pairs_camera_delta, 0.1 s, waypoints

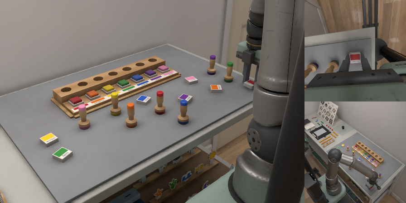R 316 -62 1041, 1 86 51, 60 41 -69, 32. Camera 1371, -1 -86 -51

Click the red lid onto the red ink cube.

position x=-20 y=-26 z=-20 rotation rx=+0.0 ry=-7.9 rz=-4.7 grip=-10
